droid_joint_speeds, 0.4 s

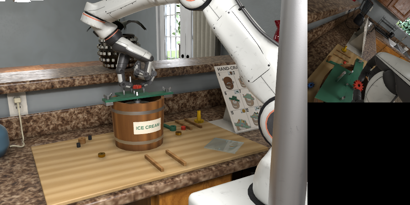R joints -22 33 69 -73 120 79, 658 100 220, 0 -1 -100, -12 -99 0, 14, tips 24 41 154, 25 90 156, 9 64 89, -14 61 79, -31 60 73. Torso joints 572. Base. Camera -346 516 430, 88 -42 -24, -44 -90 -3

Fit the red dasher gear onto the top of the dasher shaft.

[0.00, 0.01, -0.01, 0.00, 0.00, 0.00, 1.00, 0.000, 0.000, 0.000, 0.000, 0.000, 0.000, 0.000, 0.000, 0.000, 0.000, 0.000, 0.000, 0.000, 0.000, 0.000, 0.000, 0.000, 0.000, 0.000]
